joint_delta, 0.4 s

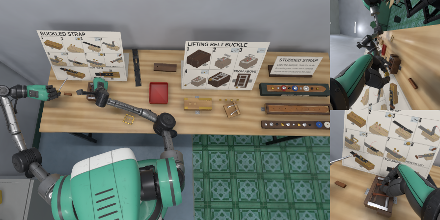R joints 77 7 -61 85 24 -76 86, 631 126 64, 18 47 -87, 97 -23 7, 0, tips 15 38 124, 16 53 126, 6 44 68, -10 40 61, -21 39 55. L joints 77 48 -31 61 114 -102 -114, 601 301 132, 45 -43 -78, 51 84 -17, 3, tips 15 -34 124, 16 -60 124, 6 -45 62, -10 -43 56, -22 -42 51. Torso joints 168. Base. Camera 121 -187 1149, 28 -5 -96, -16 -99 1

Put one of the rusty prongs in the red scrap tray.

R508497506502504488499500t501506498i501494498m500500498r500501499l500500499 L500501500501500500500497t502486496i502513495m500500501r500500500l500500500 B500500500
